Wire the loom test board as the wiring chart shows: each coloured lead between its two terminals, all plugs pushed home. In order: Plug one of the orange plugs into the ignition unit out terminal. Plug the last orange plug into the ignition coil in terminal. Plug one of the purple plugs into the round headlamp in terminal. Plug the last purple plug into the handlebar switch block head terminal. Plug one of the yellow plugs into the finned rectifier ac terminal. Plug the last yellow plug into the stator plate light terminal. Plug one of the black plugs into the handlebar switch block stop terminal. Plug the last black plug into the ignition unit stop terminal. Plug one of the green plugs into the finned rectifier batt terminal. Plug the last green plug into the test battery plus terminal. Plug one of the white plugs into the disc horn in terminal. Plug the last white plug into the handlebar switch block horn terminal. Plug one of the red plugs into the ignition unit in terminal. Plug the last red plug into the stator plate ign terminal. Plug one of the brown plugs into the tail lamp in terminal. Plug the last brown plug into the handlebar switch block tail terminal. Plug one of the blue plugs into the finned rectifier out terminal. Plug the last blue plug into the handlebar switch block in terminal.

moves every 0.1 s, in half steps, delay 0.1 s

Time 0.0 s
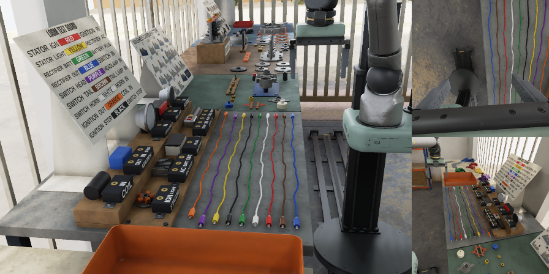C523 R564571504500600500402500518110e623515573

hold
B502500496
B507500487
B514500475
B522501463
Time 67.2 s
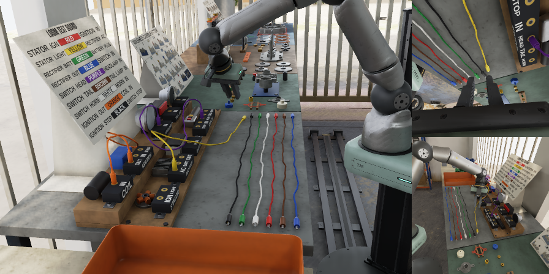C523 R517605578528582549413501549020e583520545

R519560556525484490500
R514558540521486492500
R510552527515488493500
R504542516510492497500
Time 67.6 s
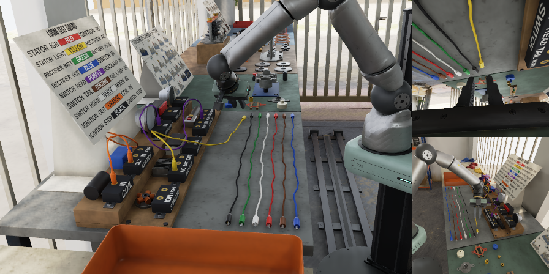C523 R521618589527571565408500538020e577524543

R503532510508494499500
R502516504504496498500
hold
hold
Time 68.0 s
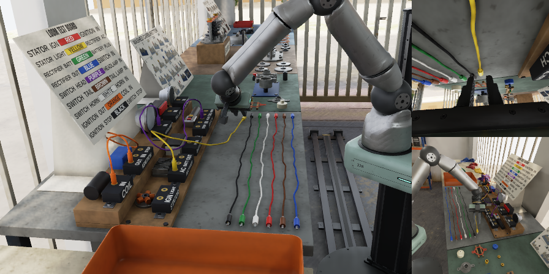C523 R522623591526567570406500534020e575526542

R507510515
R511520531
R513524537
R511522531
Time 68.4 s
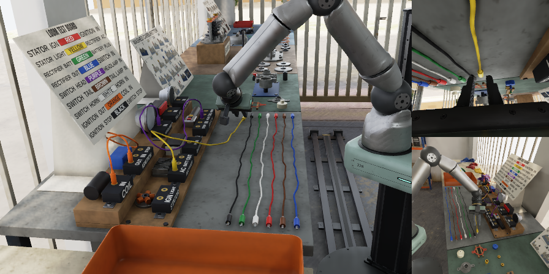C523 R523626595526567570406500534020e574526543

R508520523
R505518514
R503510506
R502502502
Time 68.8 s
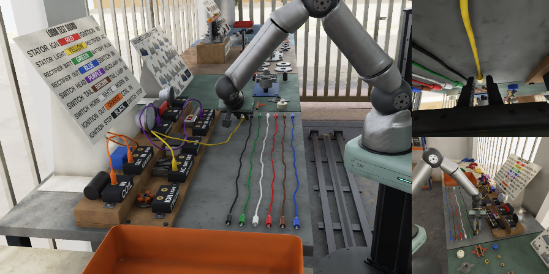C523 R525630600526567570406500534020e572527544

hold
hold
R500500500500502500480
hold
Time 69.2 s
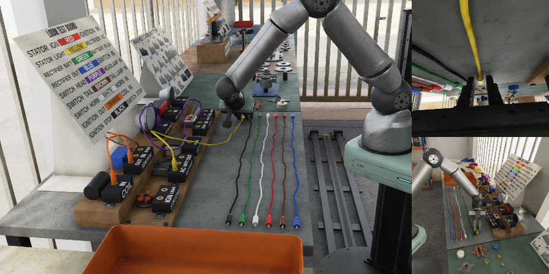C523 R525630600526567570406500535012e572527544

hold
hold
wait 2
R499480494492502503500
R495458487483504506500
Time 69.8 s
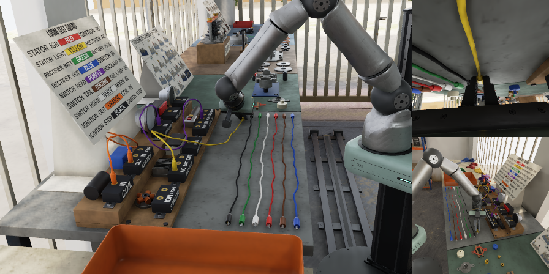C523 R525629599526569568407500536010e574526545

R494442481475506510500
R490434475471510511500
R487430469469512513500
R483434462468512515500
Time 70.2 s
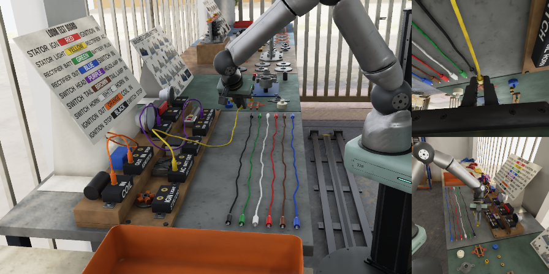C523 R523615594523583550409500542010e585518550

R482440454468512515500
R481444450470512515500
R477450446470514515500
R476454437470516515500
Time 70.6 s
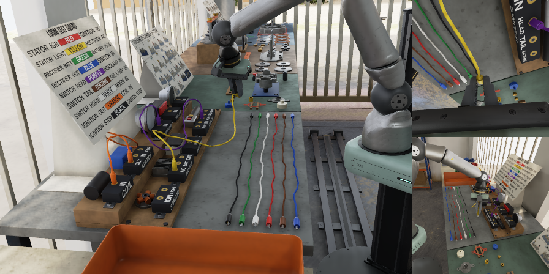C523 R518602583516595527414500551010e592515552

R472460433472516518500
R469466427472516519500
R465470420472516519500
R464472414474518520500
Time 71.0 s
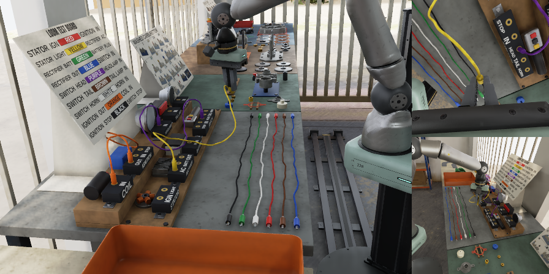C523 R511594566504600505421500561010e596513552

R463478406476518520500
R459480402476518520500
R457484400478518520500
R457488398482518518500
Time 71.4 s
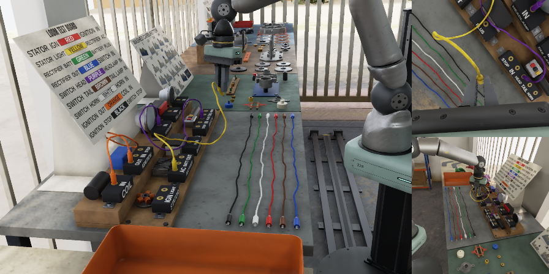C523 R502589545488599489430500572010e597512550

R457492398484516519500
R457496400484516517500
R457498400486514517500
R457500400488514517500
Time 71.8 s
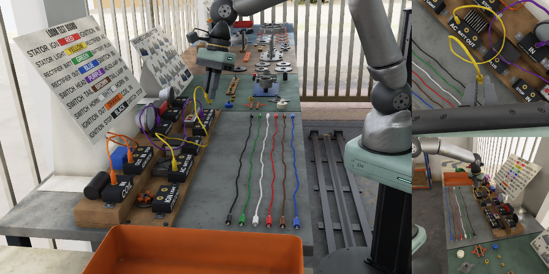C523 R492588522474595480439500580010e595513545

R457502400489514515500
R459504402491514513500
R457508402493514513500
R459510402493512515500
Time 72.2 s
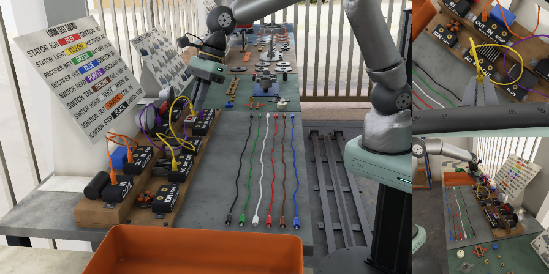C523 R483589500462590477449500586010e590517538

R459516404491512515500
R459522404491514515500
R460532408493516515500
R464540412495516516500
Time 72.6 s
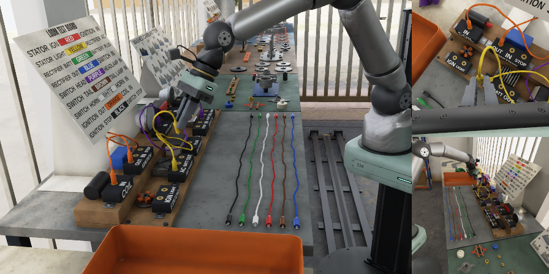C523 R474594479450584477458501591010e584523526

R467550427495516516500
R473556441495514516500
R482558460497512514500
R490554477497510510500
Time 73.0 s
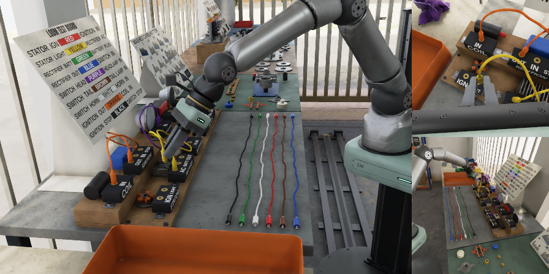C523 R468606465439577480468500595010e581530513

R495546489497506506500
R498534498500504504500
R500518500
hold
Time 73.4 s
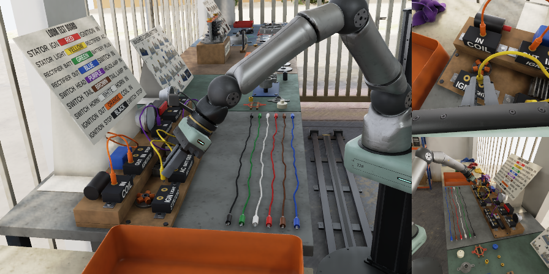C523 R467613464436575481472500596010e581533508

R500500502
hold
R500502500
R500510502500500502500
R500518502
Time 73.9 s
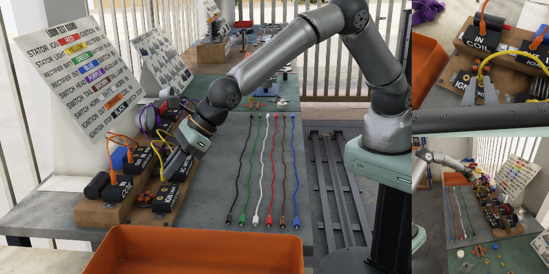C523 R467614464436574481472500596010e581534508

R498516500500500502500
R500514500
R500514500
R500514500
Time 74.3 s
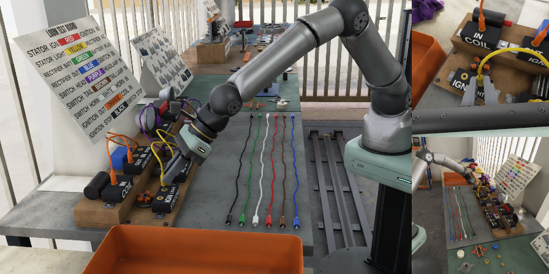C523 R467617464435574481472500596011e580535507

R500514500
R500520500
R500524500
R500530500
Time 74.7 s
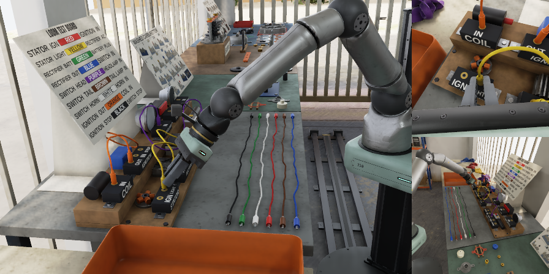C523 R467619464434573480472500596010e580535507

hold
R500520500
R500520500
hold
R500518500
R500510500
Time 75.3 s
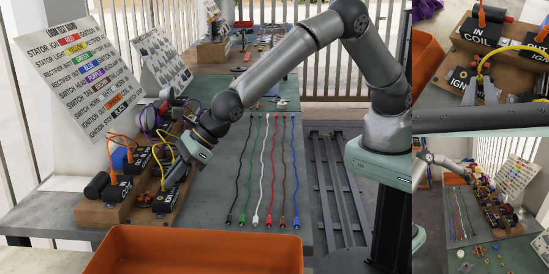C523 R467620464434572480472500596010e580536506

R500500500
R500498500
hold
hold
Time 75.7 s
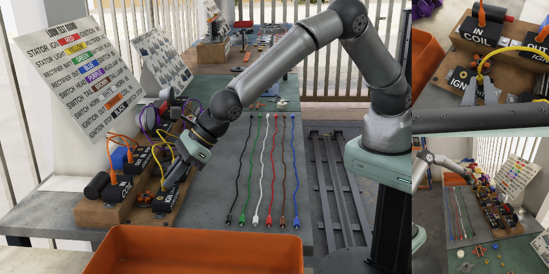C523 R467620464435574481472500596010e579536507

R500498500500500500510
hold
hold
hold
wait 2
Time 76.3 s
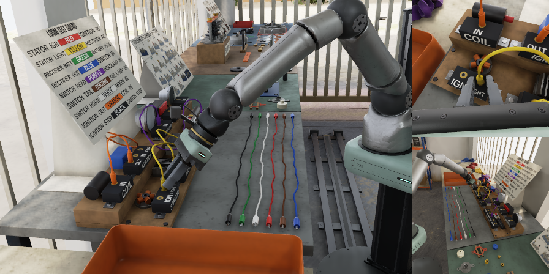C523 R467620464435574481472500596020e579535507

R510476503500500496500
R520448506503498490500
R525422508505494484500
R527414511508488479500
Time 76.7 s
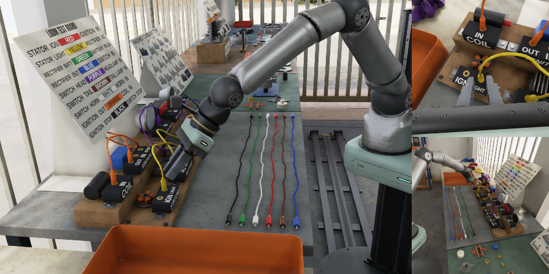C523 R470609465441578481470500595020e582531511

R527414511509484473500
R525424510511480471500
R526440521513478471500
R529454539515478471500
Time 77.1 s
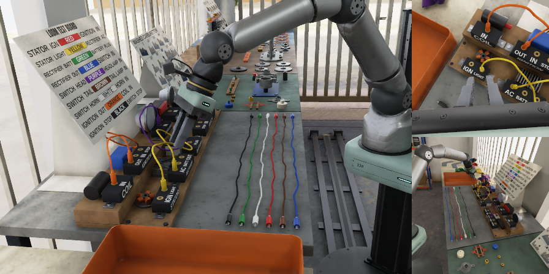C523 R477593468461590481456500590020e580528519

R533470559515478471500
R539484576517478471500
R544492592519478474500
R545498601518478476500
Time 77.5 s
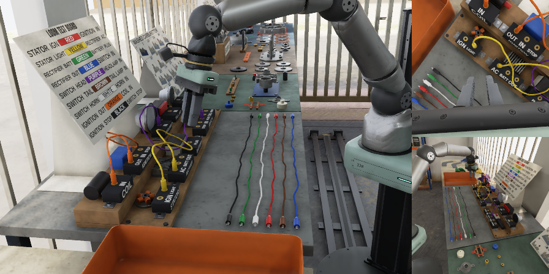C523 R485588484482598488442499581020e579526526

R546504605518478476500
R548506609518480478500
R546510609518482480500
R544512609520482480500
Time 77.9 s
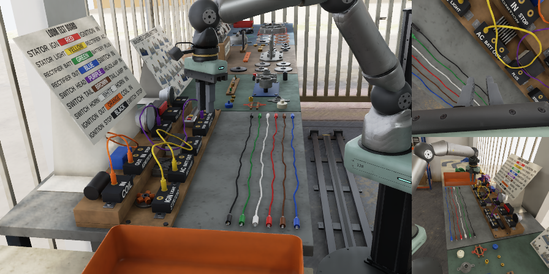C523 R495588507499600500430500571020e582522533

R544514609520482482500
R544514609520482484500
R544514609520482484500
R542518606522482484500
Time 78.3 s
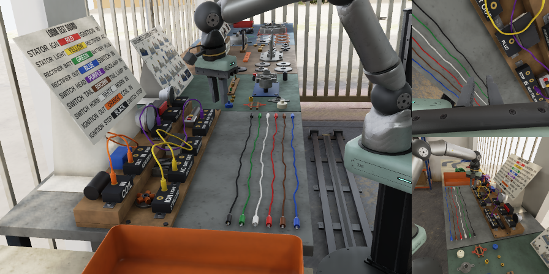C523 R505591531511598514421500561020e586518539

R542520608521482486500
R542520606521482486500
R542524606521482486500
R541526602523482488500
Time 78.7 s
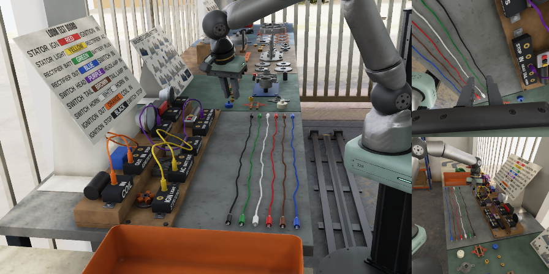C523 R515596554518593532413500549020e591516543

R541530602525482488500
R539536600525480488500
R537542598525480490500
R536548592525480492500
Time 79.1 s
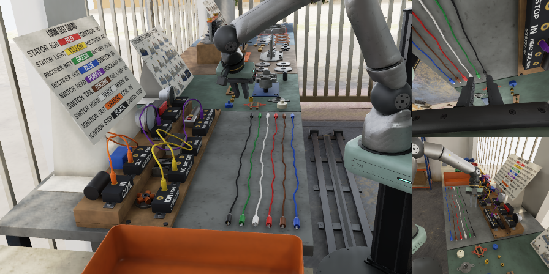C523 R524604577520584551407500536020e593514545

R531554581525482492500
R526558569525482492500
R517556552522484496500
R511552535518488498500
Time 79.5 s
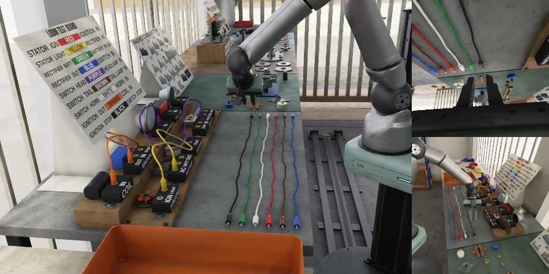C523 R530616592516572567403500523020e590516545

R506544521512492497500
R503534512508494499500
R501518506504496500500
R500506500
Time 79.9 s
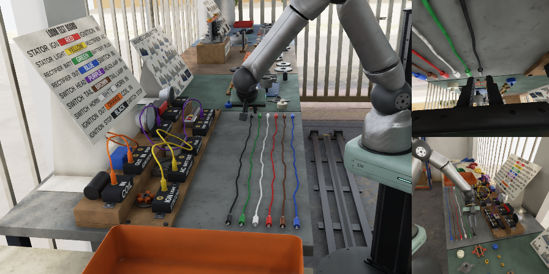C523 R531624595514567573402500518020e585519543

hold
hold
R502510518
R505518537
R506522541
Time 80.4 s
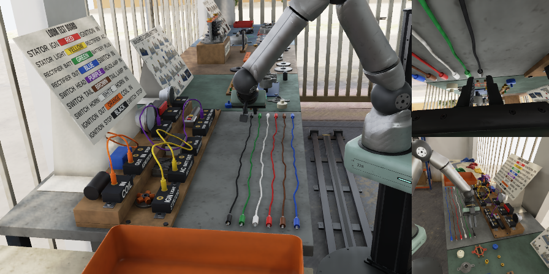C523 R531625598513567573402500518020e583520544

R507524533
R506522525
R503516516
R501508508
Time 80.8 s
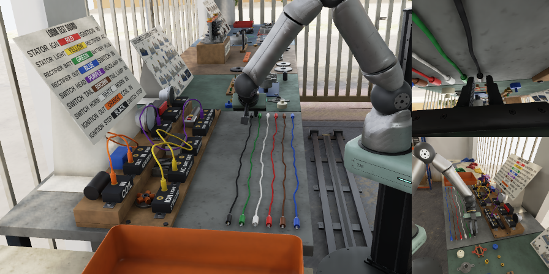C523 R532630605514567573402500518020e580521545

hold
hold
hold
R498500500500500500480
hold
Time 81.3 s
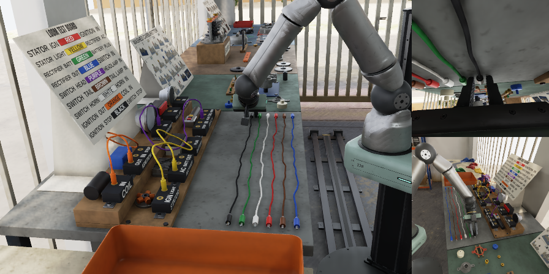C523 R532630605513567573402500518020e580522545

hold
hold
hold
hold
R501480494492502501500
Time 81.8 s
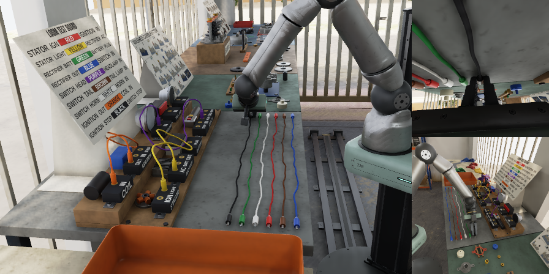C523 R532630605513567573402500518011e580522545

R499458490484506504500
R497442488475512506500
R494436483469514505500
R492432483467516507500
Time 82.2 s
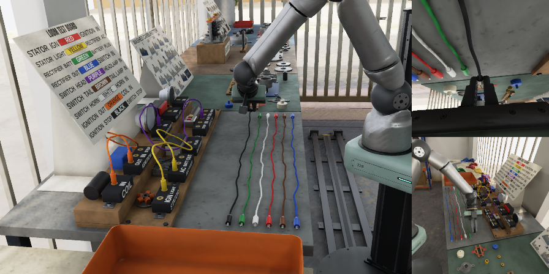C523 R532621603515577562403500524011e591515550

R490436481467518511500
R488442483469520511500
R486446483469520511500
R483452484471522511500
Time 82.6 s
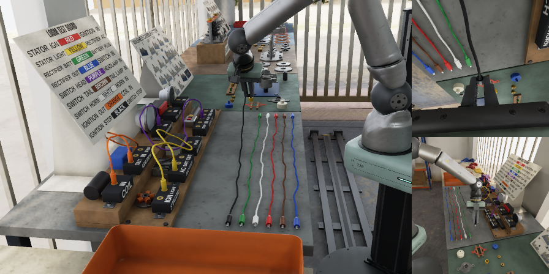C523 R529607599515591539407500538011e598512554

R481456484473522514500
R479462484473522514500
R479466484472524516500
R477472486474524516500
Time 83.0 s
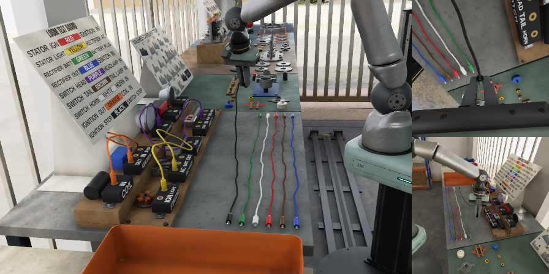C523 R525597595510598516415500553011e600512557

R475474484476526516500
R471476483478526518500
R470480481480526518500
R468482479480526520500
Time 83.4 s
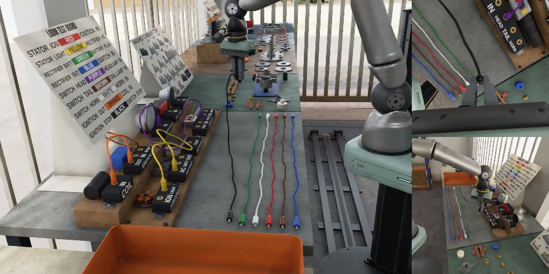C523 R519592592498600498427500569011e601511559

R466486475482526520500
R466488473484528521500
R463492470484528521500
R459494468486528521500
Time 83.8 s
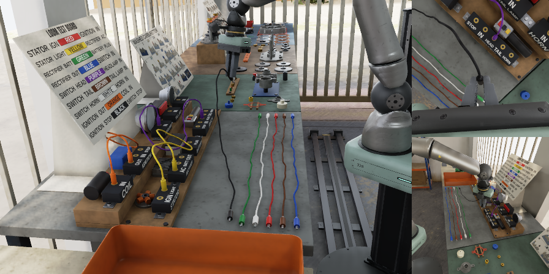C523 R511589586481597487443500582011e604511558

R457496466488530521500
R453500462490530523500
R451506461492530523500
R452512459492530521500
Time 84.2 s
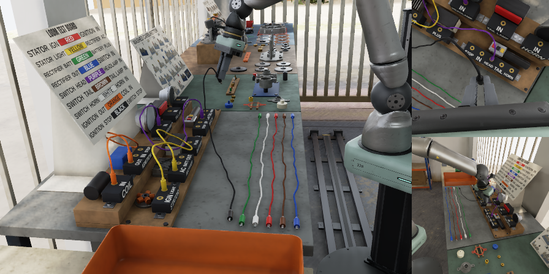C523 R501588578462591485463500593011e605510556

R454518460494530522500
R455528462496532522500
R457540464496532522500
R465552471498530520500
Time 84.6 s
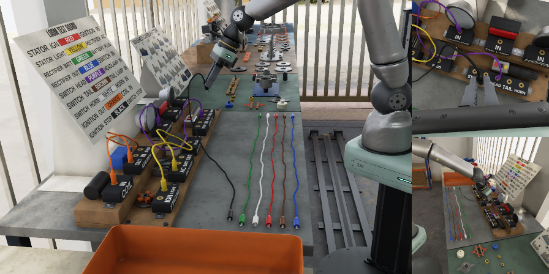C523 R491594570445583493487500599011e604510553

R474562477500528518500
R481564484501522514500
R489562491501518510500
R494550495501512508500
